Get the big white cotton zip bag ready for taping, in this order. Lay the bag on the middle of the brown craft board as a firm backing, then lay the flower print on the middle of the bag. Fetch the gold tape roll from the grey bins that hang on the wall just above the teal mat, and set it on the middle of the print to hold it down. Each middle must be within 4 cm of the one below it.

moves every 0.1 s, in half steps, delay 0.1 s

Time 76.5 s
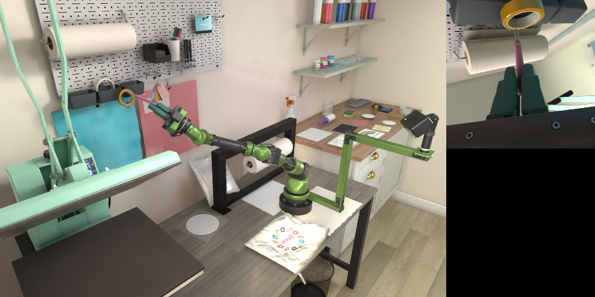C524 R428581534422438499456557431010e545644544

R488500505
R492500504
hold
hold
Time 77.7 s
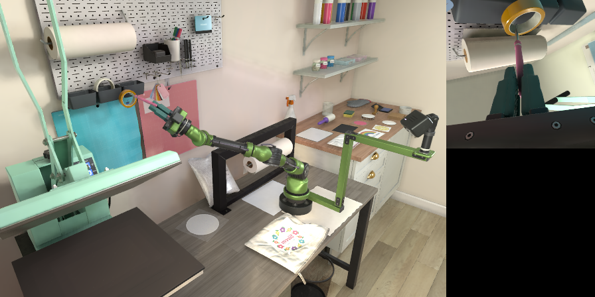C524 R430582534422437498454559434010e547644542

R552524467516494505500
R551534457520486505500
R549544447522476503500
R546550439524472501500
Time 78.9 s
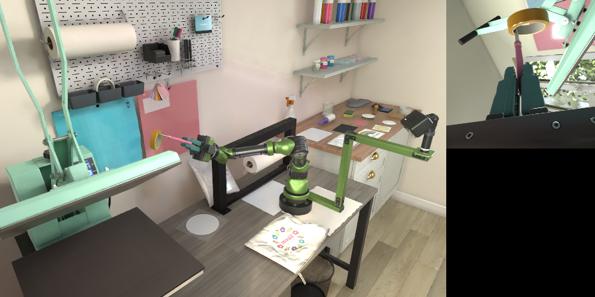C524 R463610503445447436476584452010e572632541

R564554466523470513500
R566556470521470515500
R567556476519468515500e492496506
R567556482519470517500
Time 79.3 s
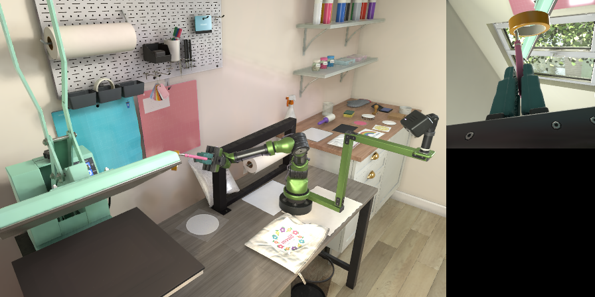C524 R477622496466455418478589461010e572629543

R569558484519470519500
R567558490515470521500
R566558494513470521500
R564556500513470521500
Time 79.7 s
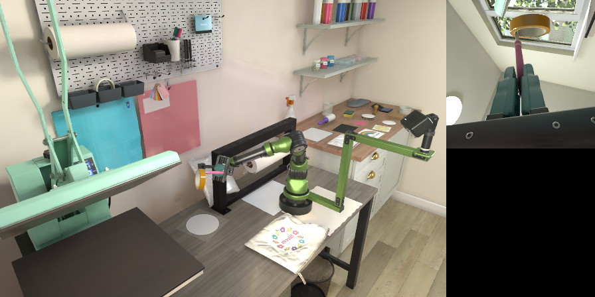C524 R492635493491464407474591467010e570628545

R564558506513470523500
R563558512511470523500
R559558514509468523500
R555560521507468524500
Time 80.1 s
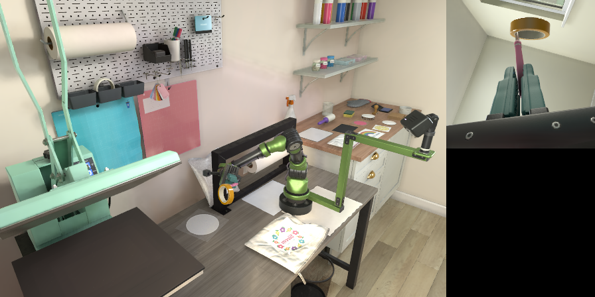C524 R506648494517473405466589469010e565627548

R556560525506470526500e464496528
R554558529504470526500e464496532
R550558533504470526500e464500530
R544560537501470524500e462504526
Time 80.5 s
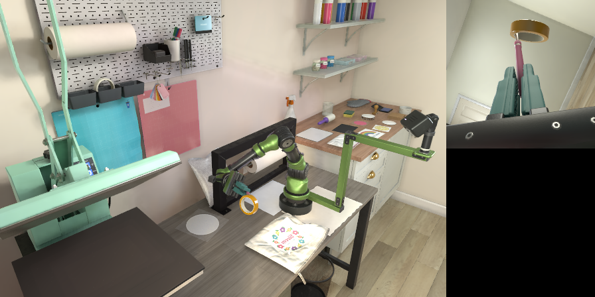C524 R517660499542482411458583464010e558627554

R541560542499470524500e461508522
R535560544500468526500e461512522
R531560544498468526500e461514522
R525560549496470524500e459516521
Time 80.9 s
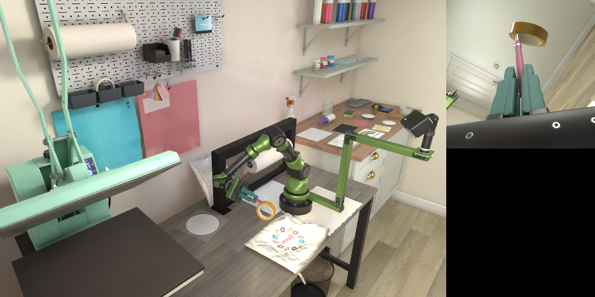C524 R526673508563492423453575454010e550628559

R521560551493470522500e461520516
R517560553491470523500e463522514
R513562555491470523500e465526510
R508562558489470523500e466526508
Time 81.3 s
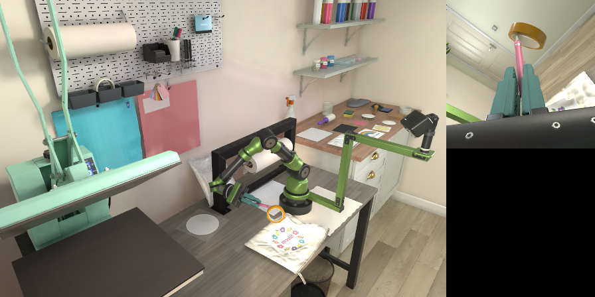C524 R531686519579501439452564439010e541632563

R506560558489470523500e470528502
R504560560487470523500e476528496
R504560560489470521500e481528487
R503560554491472521500e487530479
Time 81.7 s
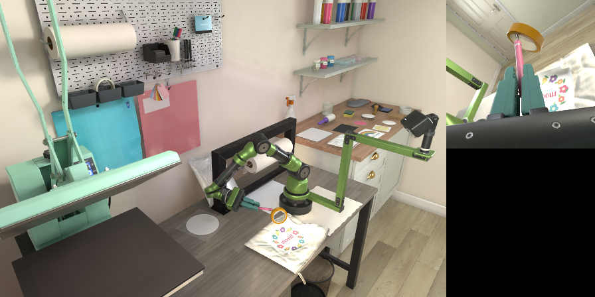C524 R532699531590511457458551425010e535638563

R501560544493476520500e492530470
R500556532495484516500e496528468
R499552520499490514500e498526470
R499546510503496512500e499522476
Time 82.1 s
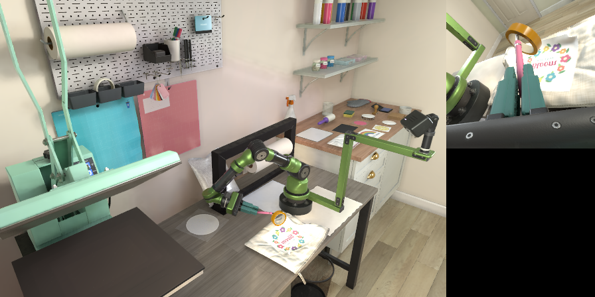C524 R532712541594522472465541416010e533644558

R496540502505498510500e497520482
R496534500504500508500e497516488
R498528500502500506500e497514490
R500516500
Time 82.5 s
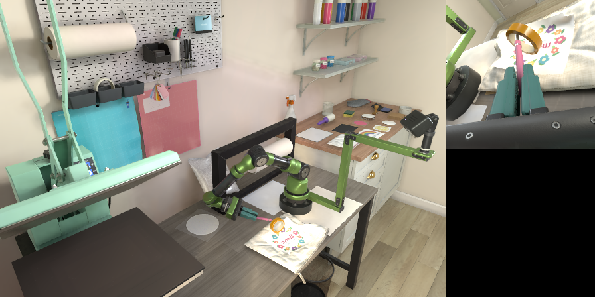C524 R531721542592529475464540416010e532649553

hold
hold
hold
R508500505
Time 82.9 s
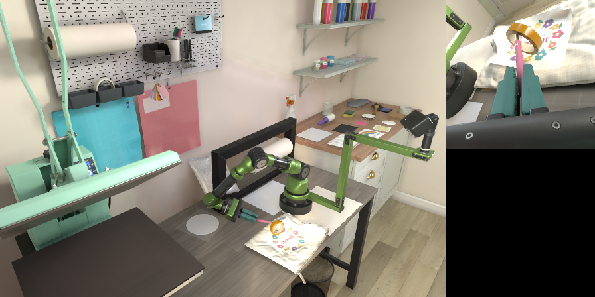C524 R531723542592530475464540416010e532650553

R519502509502500502500
R525502510504502506500
R523502509504502508500
R518498507507508514500
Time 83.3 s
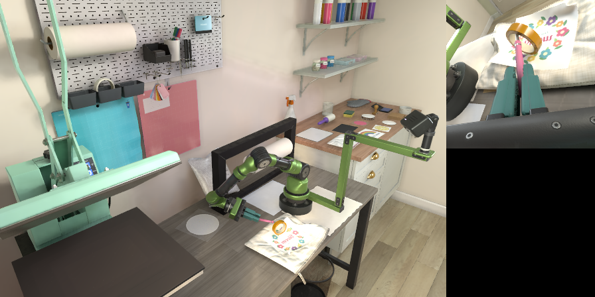C524 R535723544591534475462541417010e535648550

R516492505511512517500
R516488505513514519500
R516486503511516517500
R516486501511516517500
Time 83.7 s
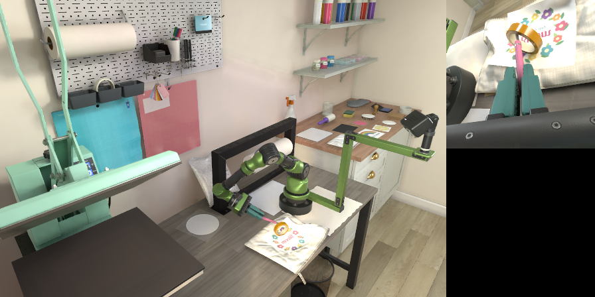C524 R539722545583547470449541424010e544642546

R518486499513516517500
R522486495513516515500
R521488491513516515500
R521488491515514513500
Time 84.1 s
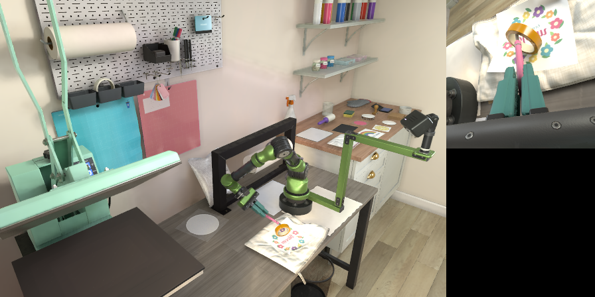C524 R543719545572560465435540435010e555634546

R523488491513514513500
R523490489513514513500e566474502
R521494487513514513500
R519498485511512509500
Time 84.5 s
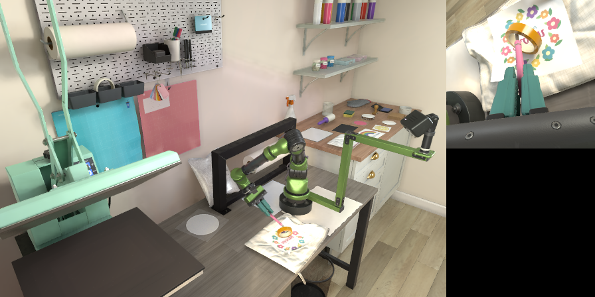C524 R548717542561571464425538446010e569628546

R517502485506510506500
R517502483506510506500
R517504483506510506500
R513508483508508507500
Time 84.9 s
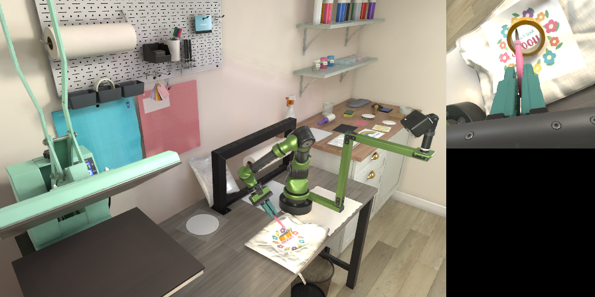C524 R551717539554576464419537455010e578625548

R507512486510506507500
R503514488511506509500
R501516492513506509500
R498510504510502507500
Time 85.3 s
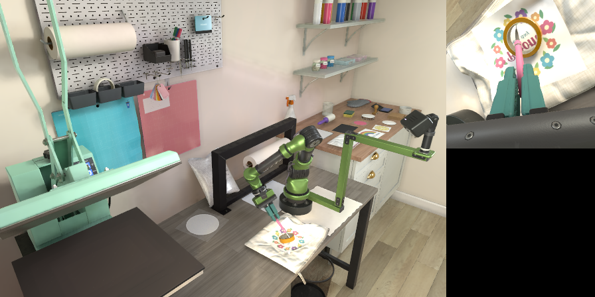C524 R553720536548582467414535462010e585624547

R493500514508500505500
R489490517506498506500
R487484517506496506500
R485472515502490500500
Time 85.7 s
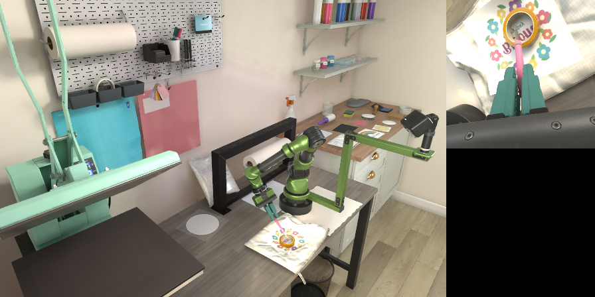C524 R551719539544586472413533464010e589625547

R479460513496486494500e479490513
R473448514487482487500e457488521
R471444512481480483500e441486526
R473448512481482483500
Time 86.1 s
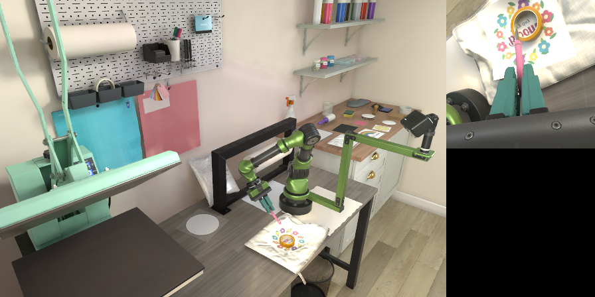C524 R546710542552581473420535452010e584623550

R479458509485486487500
R488476507492492493500
hold
hold
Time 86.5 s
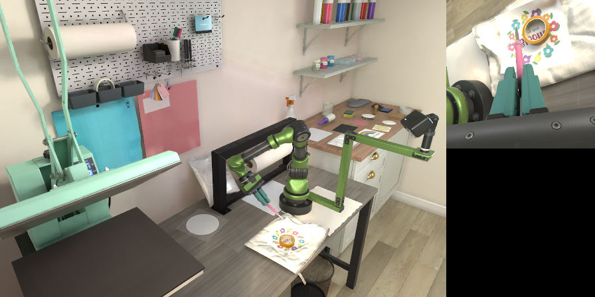C524 R543703543560574471427537443010e575621555

hold
hold
hold
R502502498
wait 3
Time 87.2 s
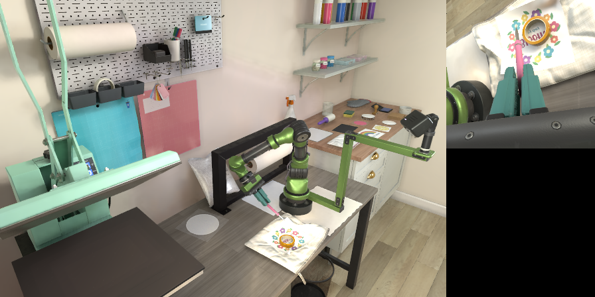C524 R543703543560574471427537443010e575621554

R485506481492502500500
R467514460484506501500
R450522439476508501500
R439528424470510504500
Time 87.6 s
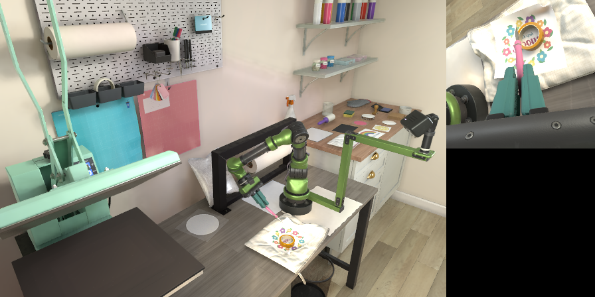C524 R540704539560573466426534442010e572622553

R433530416468512504500e442542472
R429530414466514504500
R429530414466514504500
R429528414466514504500
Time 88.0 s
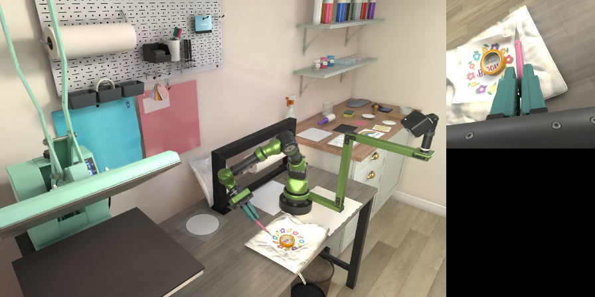C524 R526711522555564446421520442010e559631547

R431532416468514506500
R435536424470514506500
R450546443476510503500
R468556462484508503500
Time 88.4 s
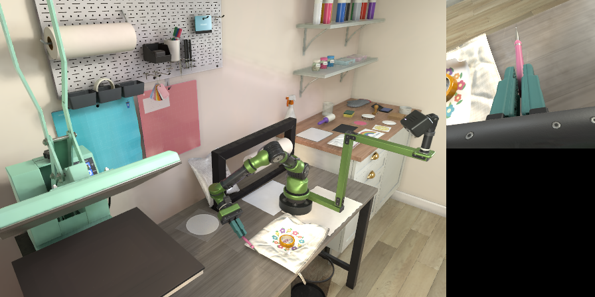C524 R512717504548551428416505447010e547641545

R483562479e475552482
R494560492498502500500e483548481
R500554500
R502546502
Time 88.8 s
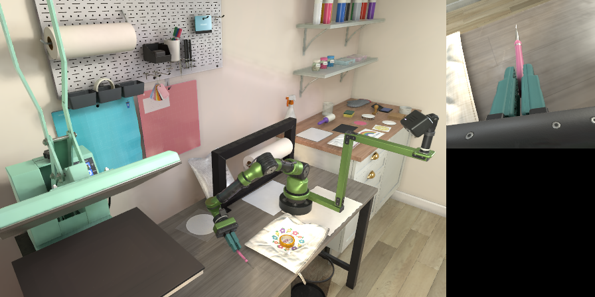C524 R508730499545545423414500449010e540653542

R500534500
R500524500
hold
R500504500
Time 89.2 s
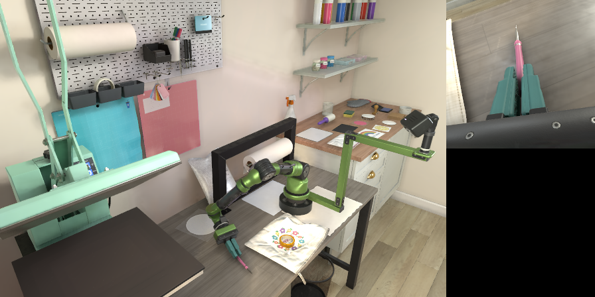C524 R508738499545545423414500449010e538658540

hold
hold
R500500500500500500516
hold
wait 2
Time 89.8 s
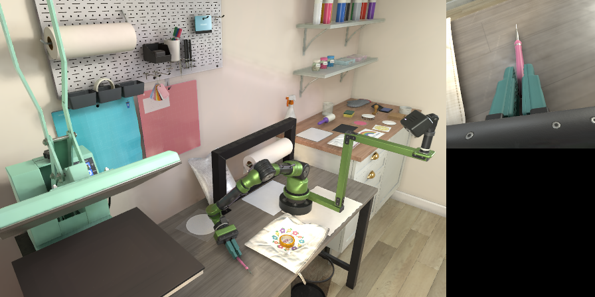C524 R508738499545545423414500449018e538658540

hold
hold
R500498500506500504500
R500494500519500511500
R502492496531500518500
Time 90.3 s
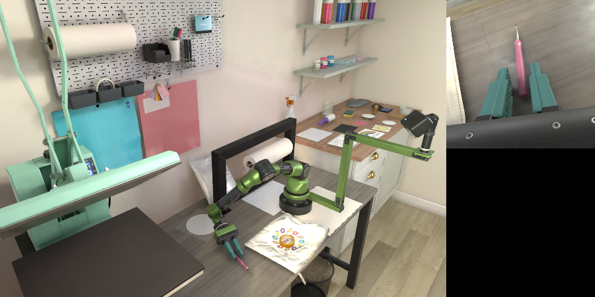C524 R508738499545547424414500449026e539658540

R505494488542500523500
R509500483546500525500
R511502481548500527500
R509506483548500527500
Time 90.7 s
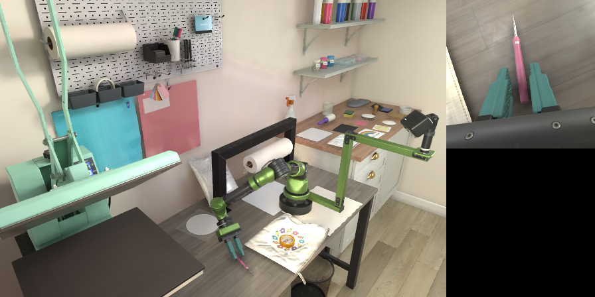C524 R509737497535572440414500449026e554653532

R507506486548500527500e584520459
R505506490548500527500e578530463
R505506492548500527500e570536468
R504506494548500527500
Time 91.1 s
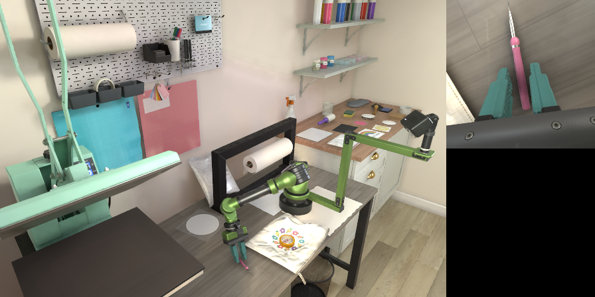C524 R511738494518594470414500449026e572656523

R504504494546500527500
R504502494546500527500
R504500494548500527500
R506498494548500527500
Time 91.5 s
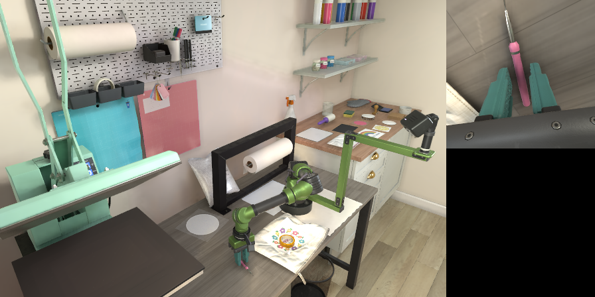C524 R512739493497600504414500449026e584665519

R505496492548500527500
R505496492548500525500
R503498492548500525500
R503502492540500524500
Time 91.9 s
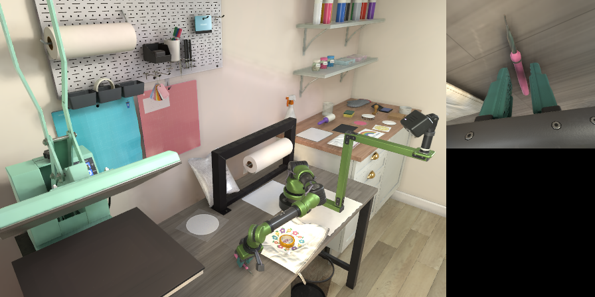C524 R513738491478590538414500449026e587676516

R504508494529500518500
R504508496519500511500
hold
hold
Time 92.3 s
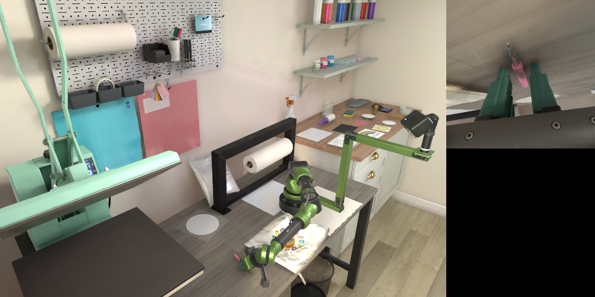C524 R514739490466575557414500449026e583685516

hold
R500502498500500500474
hold
hold
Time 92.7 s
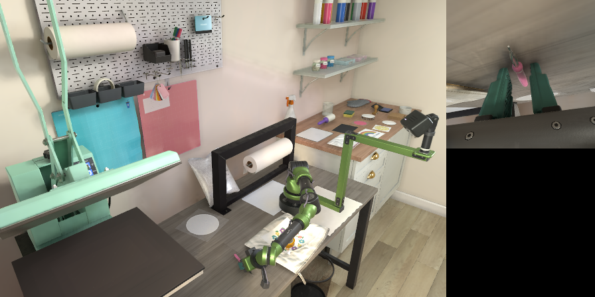C524 R514739490465574558414500449026e582685516

hold
R500502500
hold
hold
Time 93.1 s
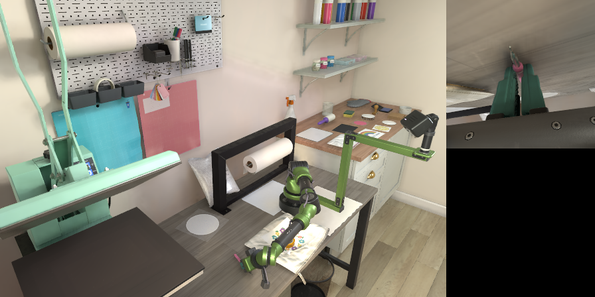C524 R514739489465574558414500449010e582685516

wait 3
R500488502
R500474502
R500466500
R498468500
R498480500
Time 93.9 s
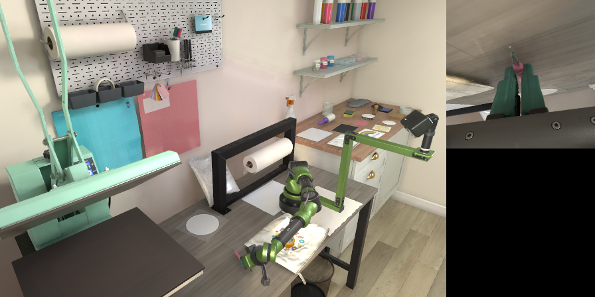C524 R514734489466574558414500449010e583682516

hold
hold
R500500500
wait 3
R500498500
hold
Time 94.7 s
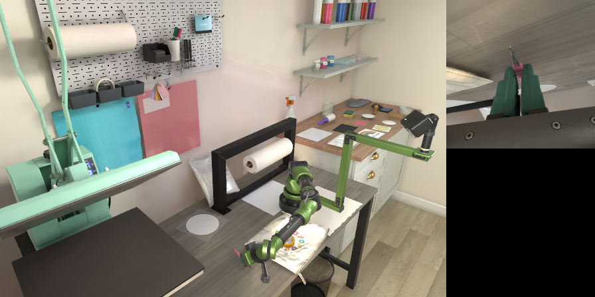C524 R514732489466574558414500449010e583681516

hold
hold
R500482502
R500460502498502498500
R500436502496504494500
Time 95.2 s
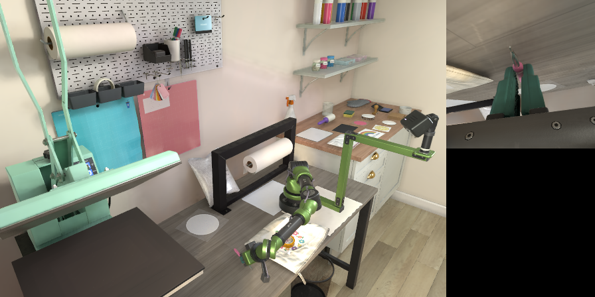C524 R514730490466574558414500449010e583680516

R500422504491510491500
R500418508483518481500
R501424512474526470500
R501432514472530466500
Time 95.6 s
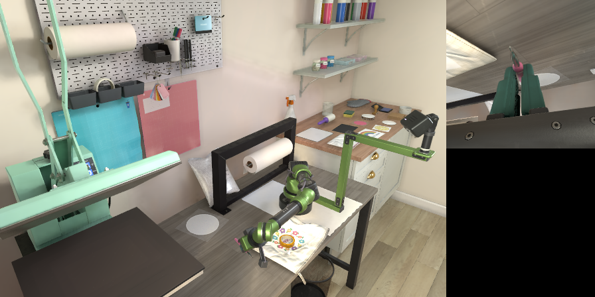C524 R514715490476580554411503455010e578669518

R501440514470530466500
R501444512470530464500
R501444512470530464500
R501442510470530466500
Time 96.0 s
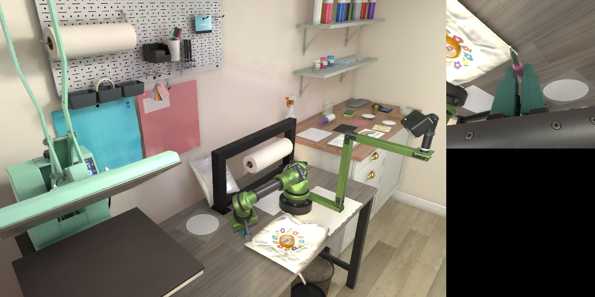C524 R514702493509593537406520473010e564655526

R501442510470530466500
R499442510470530464500
R499440508470530464500
R499438508470530466500
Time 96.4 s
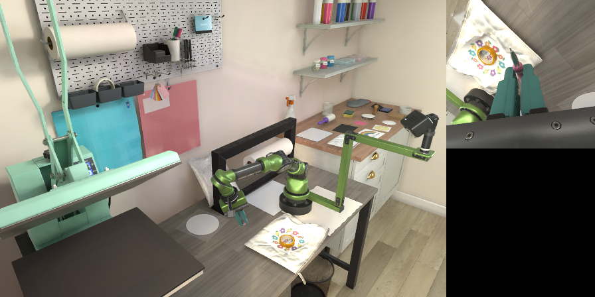C524 R514689495539591511409540487010e551646538

R497438508472530466500
R495436510470530464500
R495434512470530464500
R495430512470530464500
